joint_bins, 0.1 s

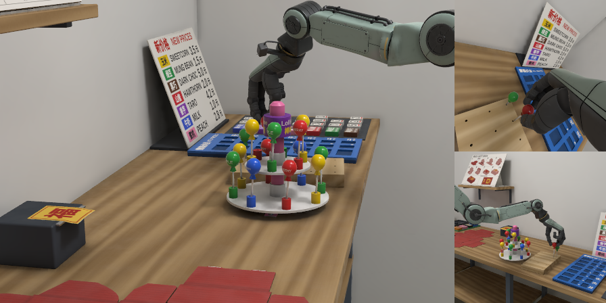R joints 26 37 63 -13 -65 21, 734 -345 979, 0 0 -100, 70 -71 0, 20, tips 20 36 149, 31 75 150, 8 76 150, -13 50 70. Torso joints 777. Base. Camera 317 1330 1324, 28 -93 -24, -96 -29 -2

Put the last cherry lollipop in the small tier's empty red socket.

128 128 128 128 128 128 12 128 128 128 129 129 128 128 128 128 128 128 128 128 128 128 128
